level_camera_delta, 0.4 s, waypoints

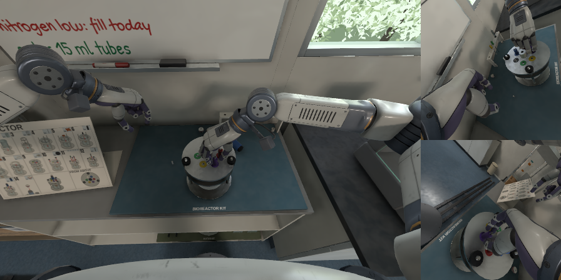R 17 436 287, -4 100 1, -98 -4 -18, 22, tips 15 28 124, 24 65 125, 6 66 126, -10 40 63, -21 38 57. L -216 339 346, 0 100 0, -76 0 -65, 22, tips 15 -21 125, 15 -73 126, 6 -43 74, -10 -40 66, -21 -39 60. Base. Head 0 50. Camera 1435, 0 77 64, 100 0 0

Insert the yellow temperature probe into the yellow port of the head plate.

R501479501500500500501t500499500i500501500m500501500r500500503l500500502 L500500500500500500499t500500500i500500500m500500500r500500500l500500500 B500500500
